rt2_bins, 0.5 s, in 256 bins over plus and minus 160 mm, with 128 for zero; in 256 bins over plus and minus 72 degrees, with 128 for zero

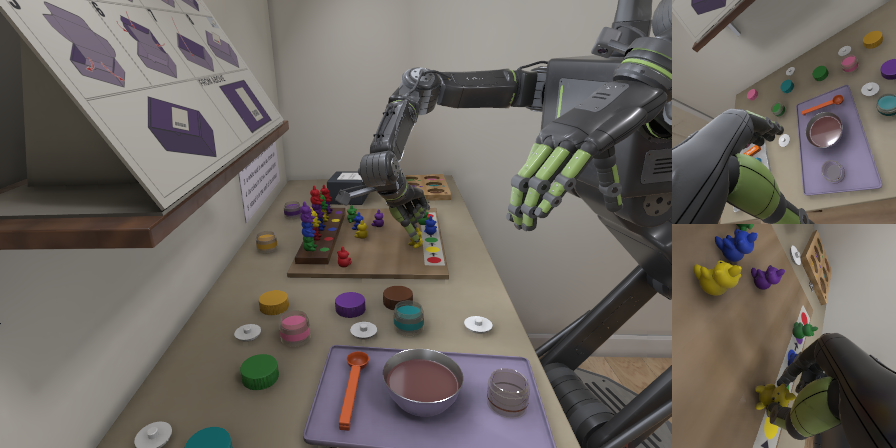R 413 -91 42, -40 14 -91, -32 -95 0, 9, tips 15 29 124, 15 62 125, 6 44 74, -10 40 65, -21 39 59. L 397 400 273, 0 0 -100, -100 0 0, 96, tips 15 12 123, 21 -106 124, 4 -106 125, -13 -107 122, -28 -104 102. Base. Camera 714 834 458, -12 -92 -37, -99 15 -6

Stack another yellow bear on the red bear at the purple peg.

0 130 125 130 128 128 132 255 128 129 128 128 128 128 128 128 125 128 128 125 128 129 125 128 128 128 128 128 128 0 128 128 128 128 128 128 128 128 128 128 128 128 128 128 128 128 128 128
